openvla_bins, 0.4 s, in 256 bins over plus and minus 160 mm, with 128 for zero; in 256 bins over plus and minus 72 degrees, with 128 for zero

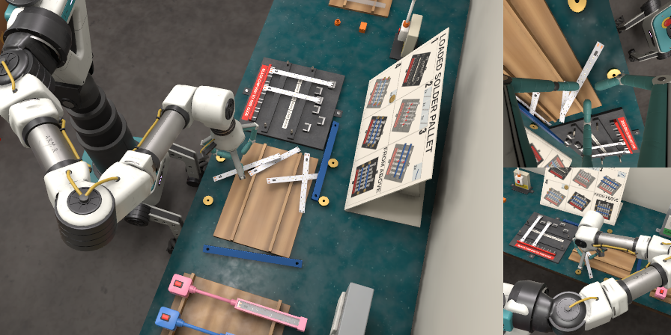R -32 -14 1390, 17 41 90, -27 -85 44, 32, tips 0 -22 167, 19 11 168, -19 12 167. Base. Camera 1253, -4 -46 -89

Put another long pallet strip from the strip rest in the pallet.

128 129 128 128 128 128 46 128 128 128 128 128 128 128 128 128 128 128 128
